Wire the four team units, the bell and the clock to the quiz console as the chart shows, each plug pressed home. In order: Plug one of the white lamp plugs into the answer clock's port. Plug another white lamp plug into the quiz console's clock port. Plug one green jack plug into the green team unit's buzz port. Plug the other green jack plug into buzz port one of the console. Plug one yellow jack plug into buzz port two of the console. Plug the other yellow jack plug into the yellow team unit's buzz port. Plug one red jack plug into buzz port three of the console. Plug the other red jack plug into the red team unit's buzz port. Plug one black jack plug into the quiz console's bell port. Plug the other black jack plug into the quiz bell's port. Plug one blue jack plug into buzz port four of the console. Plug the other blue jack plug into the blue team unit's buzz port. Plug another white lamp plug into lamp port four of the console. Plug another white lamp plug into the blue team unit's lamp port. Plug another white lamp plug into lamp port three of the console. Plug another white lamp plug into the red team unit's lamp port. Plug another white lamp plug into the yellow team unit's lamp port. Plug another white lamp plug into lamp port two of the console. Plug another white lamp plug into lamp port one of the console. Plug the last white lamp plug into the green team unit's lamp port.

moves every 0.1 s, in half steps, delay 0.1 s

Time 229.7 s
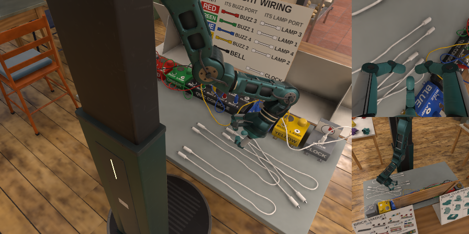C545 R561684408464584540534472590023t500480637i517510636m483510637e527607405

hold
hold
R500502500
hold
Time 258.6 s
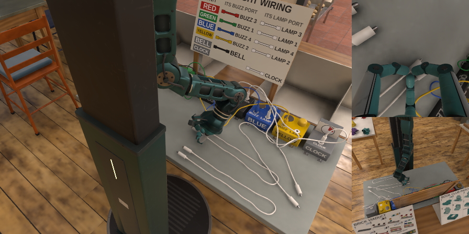C545 R527696421464586536529474592008t500488637i510506636m489506637e494612407

Rm502499500
Rt500504498i495497498m504498496
hold
R494498501
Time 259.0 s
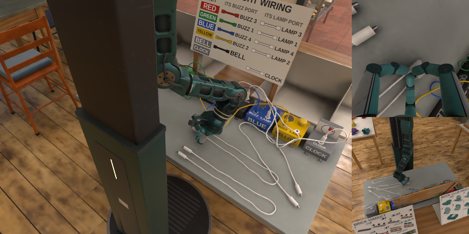C545 R527696421464586536529474592007t500487636i510506635m491505637e494612407

R496490501t500504498i496497498m505497497
R496478501t500505497i496498498m506497496
R498468498t500506497i496498498m507496496
R500476500t500506496i496498498m507496495
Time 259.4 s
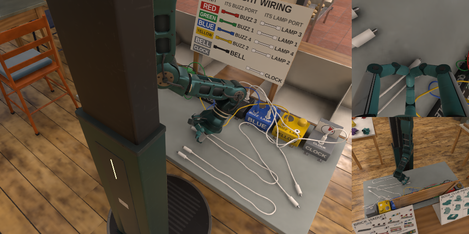C545 R526694421463586536529474592003t500488637i506504634m491505636e493612407

R502490500t500506496i496498497m508495494
Rt500506496i495497497m509495493
Rt500507495i495497496m510494492
Ri494496496m511494492
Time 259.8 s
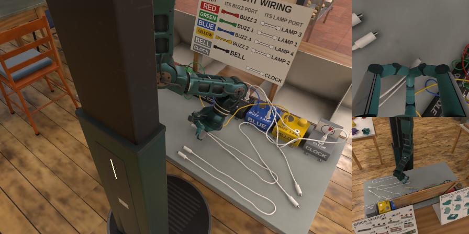C545 R526691421463586536529474592002t500489636i506503633m491505637e492612406

hold
R503496504500500498500t500508495i493496495m512493491
R517486518498492488500t500509494i492495494m513492490
R531474536495484477500
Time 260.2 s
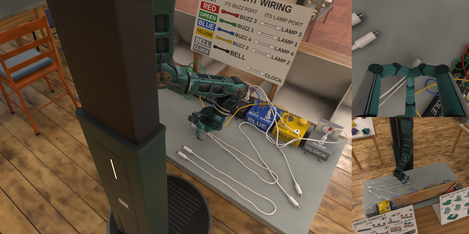C545 R527690421463586536529474592001t500489636i505503634m491505637e492612406

R537466547494478471500t500510493i491495492m515491488
R537462549496478468500t500511492i490494491m516491487
R537460549496480468500i489494491
R535460548496480468500t500512491i488493490m517490485
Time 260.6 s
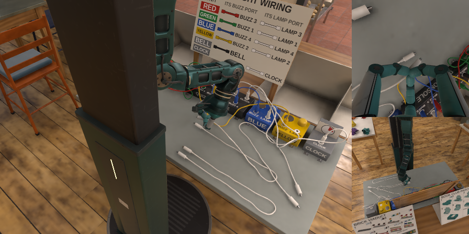C545 R534684429476593528511474596001t500490637i505503634m491505637e490612405

R535460548496480468500
R533460548496480468500t500513490i487493489m518490484
R529460548496482468500i487492488m519489483
R527458549495482466500t500514489
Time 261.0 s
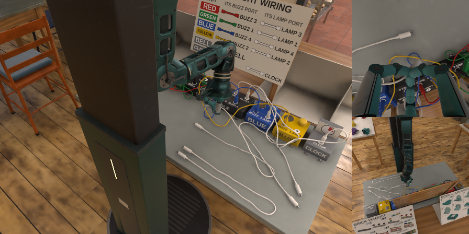C545 R541676439495597522491477597001t500490637i505503634m491505637e491612403

R525456547497482466500
R525454549497482466500i486492487m520488482
R523452549498482468500i486492488m519489483
R521450552496482468500
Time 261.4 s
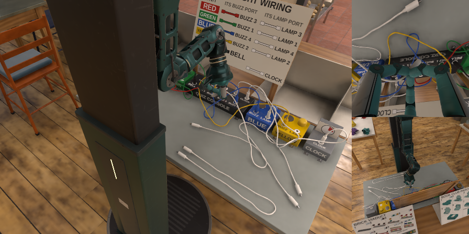C545 R547667449516597520474485595001t500490637i505503634m491505637e493612403

R521454552495484466500
R522458556495484464500
R524470555495486464500
R526482555495486464500
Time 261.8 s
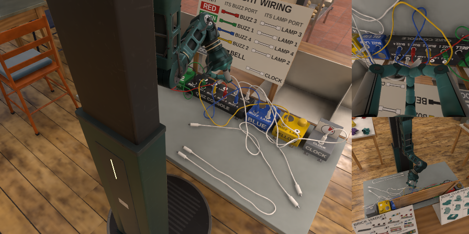C545 R553656462539590520459498591001t500490637i505503634m491505638e496612408

R527500551493486465500
R525514549491486467500
R520522542494488473500
R515520532497490480500t500516487i484491485m521488480
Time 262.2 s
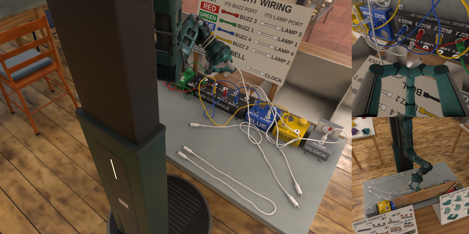C545 R559656472558579520452514586001t500490637i505503634m491505638e498612414

R508512515498494488500t500515488i485491486m521488481
R503506504t500514489i486492488m519489483
hold
hold
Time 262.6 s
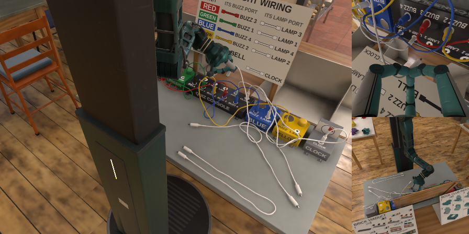C545 R561658476563575521450518585000t500490637i505503634m491505638e498612415

R500500500
hold
hold
R499522506493498495500
R500546512486498488500
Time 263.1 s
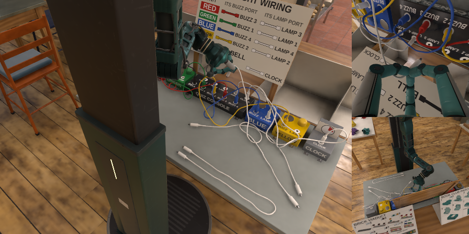C545 R561659475563575521450518585000t500490637i505503634m491505638e498612415

R500558518484496484500
R500552518486496484500t500515488i485491486m521488481
R499540510491498491500t500517486i483490484m523487478
R500528500495498497500t500518484i481489481m524486475
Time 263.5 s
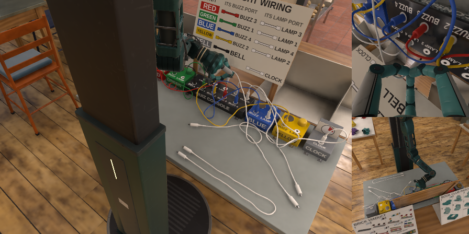C545 R561669479570569515451533581000t500490637i505503635m491505638e499611423

R501516494t500519483i480489479m525485473
hold
R499504494
hold
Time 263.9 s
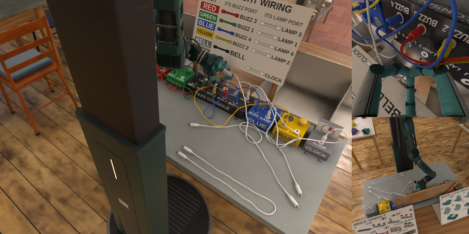C545 R561672479571569515451533580000t500490637i505503635m491505638e500610426

hold
hold
hold
R499504494
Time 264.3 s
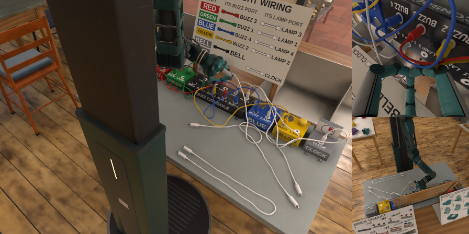C545 R561672479571569515451533580000t500490637i505503635m491505638e500610426

R499510494
R499512494
R499514494
R499514494
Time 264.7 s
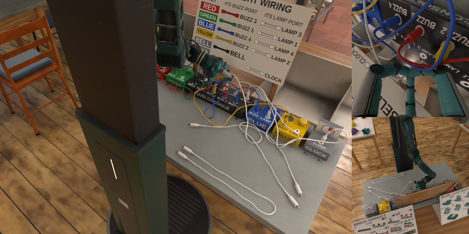C545 R561673479571569515450533580000t500490637i504503635m491505638e500610426

R499514494
R497514494
R495512495
R493512495
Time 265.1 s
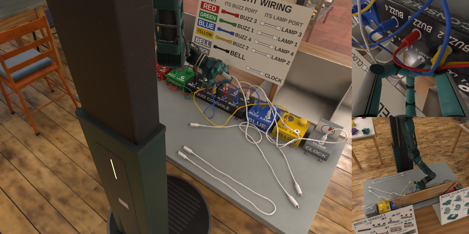C545 R560676479571569515451533580000t500490637i504503635m491505638e500610427

R493516495
R495518495
R495522495
R497524492
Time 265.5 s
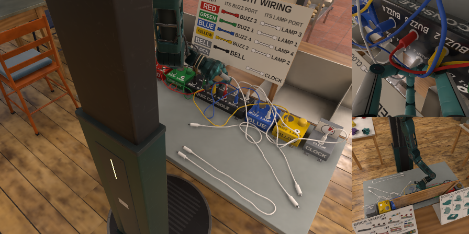C545 R560677479571569515451533581000t500490637i504503635m491505638e500609428

R497522492
hold
hold
R500506498500500502500t500518485i482490481m524486476
R502498500500500500500t500508492i492496491m513492487
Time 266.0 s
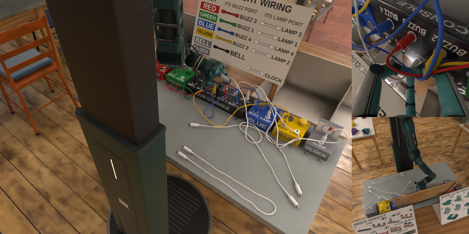C545 R559678479571568515451533581000t500490637i504503635m491505638e500609429

R502496500t500495499i506504499m498501496
R498492500t500490500i512507501m492505498
R485482496t500489501i514508502m490506499
R471474492t500492500i513508503
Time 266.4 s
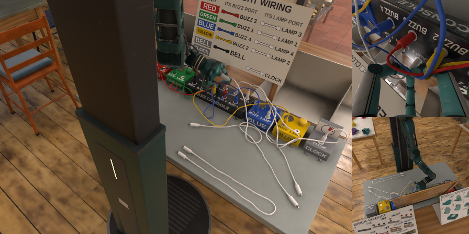C545 R560677479571568515451533581006t500487636i508505634m490506635e500610428

R458464490t500498499i509505502m497502501
R452456487500500502500i506503501
R467456480500504514500t500501500
R488460469500510526500i501500500
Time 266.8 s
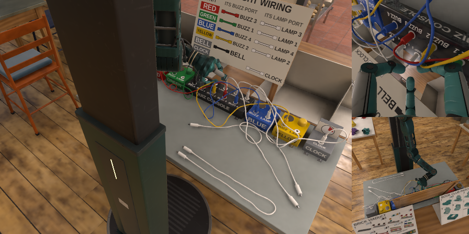C545 R552670477571569515451533581027t500480636i521512637m482510636e497611421

R496468458499510535500i498499500
R493480452499508536500i496497499
R489494449497506537500i495497499
R487504447497506537500
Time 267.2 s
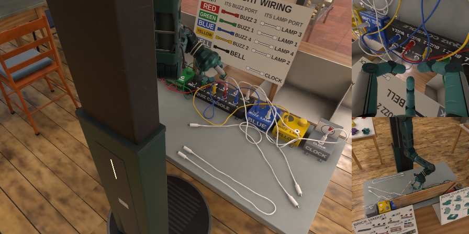C545 R549664469555583511450522583026t500480636i521512637m483510636e497612413

R483512448499506536500i498499500
R481518448499506536500
R479522448497504537500
R481522450497504537500
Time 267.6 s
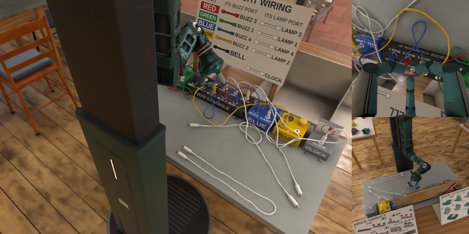C545 R545666458531595508449510585023t500480636i517510636m483510636e496612406

R483524454497504535500
R484524460497506535500
R487524461497506537500
R489526461497504537500
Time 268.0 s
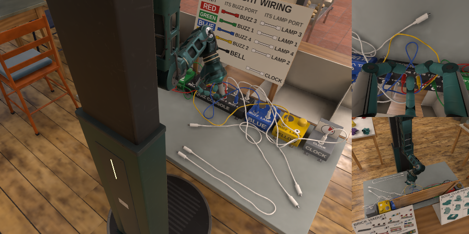C545 R540671448506600506450498587023t500480636i517510636m483510636e494612404

R491528463497504537500
R493528463499504536500
R493528463499506536500
R493530463499506536500
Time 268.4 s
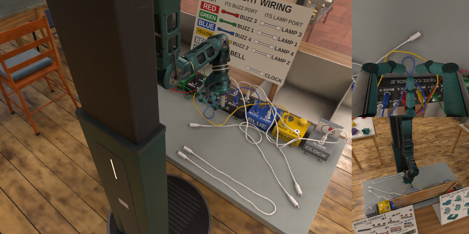C545 R537677440479598505455486588023t500480636i517510636m483510636e495612406

R493530463499504536500
R493526465499504535500
R494518471498504529500
R495512478499502522500
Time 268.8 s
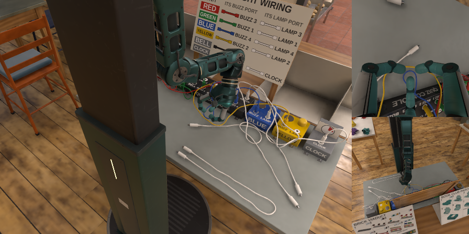C545 R535683432454589506464475590023t500480636i517510636m483510636e501612410

R496508488500500512500
hold
hold
R500500500
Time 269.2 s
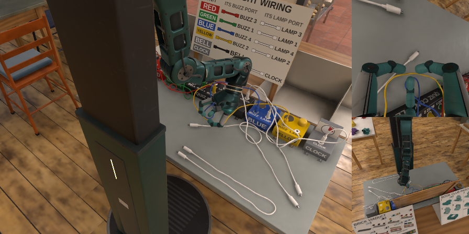C545 R534684429445583506467472590023t500480636i517510636m483510636e505612412

hold
hold
R478522503500496500500
R458544504500492500500
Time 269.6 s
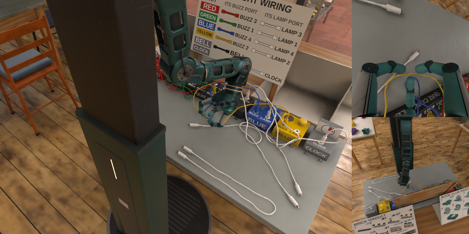C545 R534685429445584505467472590023t500480636i517510636m483510636e505612412

R456548502500492500500
R470538502
R484526502
R492518501
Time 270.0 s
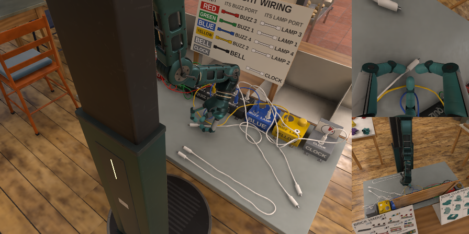C545 R526694430445583503463472589023t500480636i517510636m483510636e502612411

R498510500
R500506500
hold
hold
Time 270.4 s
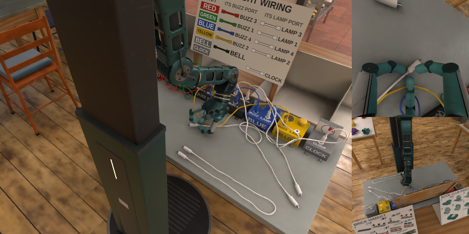C545 R526695430445584503463472589022t500480636i517510636m484509636e502612411

R498504498t500502500i498499500m501499501
Rt500505500i496498500m503498501
Ri496497500
Rt500504500i496497500m504498501
Rt500504500i496497500m504498500
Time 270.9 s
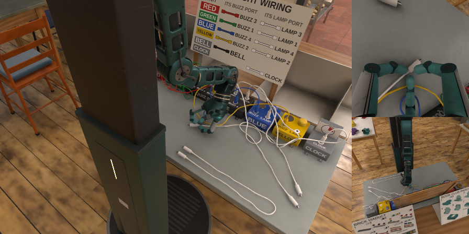C545 R526696430446584504463472588016t500484636i515508637m485508636e502612411

R495502495t500504500i496497500m504498500
Rt500504500i496497500m504498500
Rt500504500i495497500m504498500
Rt500499500i501500500m504498500
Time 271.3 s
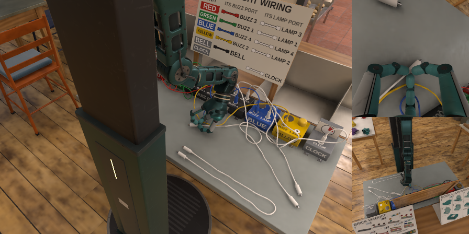C545 R526696430445584504463472589008t500488637i510506637m489506636e502612411

Rt500504497i495497496m505497496
hold
Rt500505497i494496497m506497496
R498496498t500506497i495497498m506496495
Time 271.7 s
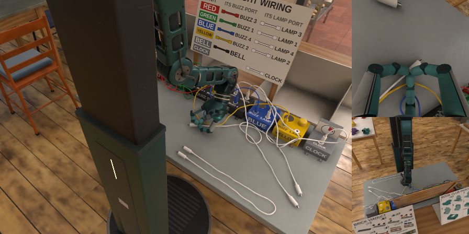C545 R526696430445584504463472589005t500488637i508504634m490506637e502612411

R498490498t500506496m507496495
R498478498t500506496i496498498m507496495
R500468500t500507496i495497497m508495494
R500476500t500507495m509495493
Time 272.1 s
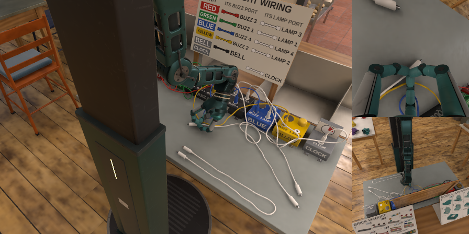C545 R525693430445584503463472589002t500490637i505503634m490506637e501612410

R500490500t500508495i494497496m510494493
R500498500t500508494i493496495m511494492
hold
Rt500510493i492495494m512493490
